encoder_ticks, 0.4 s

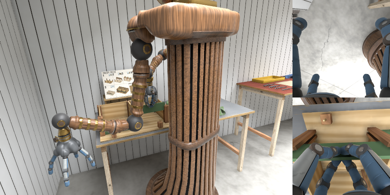R joints 18 83 -119 136 64 -77 102, 331 7 201, 1 -1 -100, 93 37 1, 8, tips 0 -13 176, 11 -3 176, -2 14 176, -14 3 176. L joints 84 6 -4 107 1 -114 73, 160 721 78, 0 0 -100, 89 -45 0, 195, tips 0 110 179, 110 0 179, 0 -110 179, -110 0 179. Torso joints 457. Base. Camera -696 828 683, 76 -58 -30, -62 -78 -7
2255,2994,699,3600,2772,1173,3207,8,0,-13,176,11,-3,176,-2,14,176,-14,3,176,3005,2119,2007,3271,2054,756,2875,195,0,110,179,110,0,179,0,-110,179,-110,0,179,457,0,0,2048

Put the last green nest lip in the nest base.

2255,2984,687,3591,2757,1176,3205,0,-7,15,154,-22,19,148,18,-24,143,23,-19,144,3005,2119,2007,3271,2054,756,2875,195,0,110,179,110,0,179,0,-110,179,-110,0,179,457,0,0,2048
